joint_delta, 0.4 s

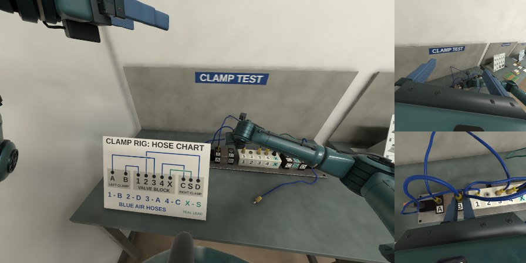R joints 64 44 -72 101 33 -80 63, 589 -237 164, 63 -19 -75, -15 -98 12, 13. L joints 82 32 -26 120 -111 78 28, 441 66 602, 67 -72 -18, -74 -68 -3, 110. Torso joints 455. Base. Camera 117 -8 579, 81 -7 -58, -9 -100 0

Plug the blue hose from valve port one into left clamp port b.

R469473516422484578528487 L499501500500500500500500 B500500500
